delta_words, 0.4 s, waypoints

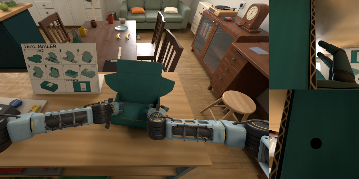R 118 555 372, 17 62 77, -98 5 18, 36, tips 19 -26 131, 19 26 131, -19 26 130, -19 -26 131. L -108 561 401, 8 73 68, -99 -2 13, 28, tips 18 18 130, 19 -26 129, -19 -25 130, -19 16 130. Base. Head 0 47. Camera 594, 0 73 68, 100 0 0

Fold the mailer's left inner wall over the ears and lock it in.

R right 1 down 2 away 1 tipaway 1 close 1t500500500i500501500m500500500r500500500 L left 1 down 10 away 1 tipaway 3 open 3t501505500i500503502m500502501r500508500 B500500500
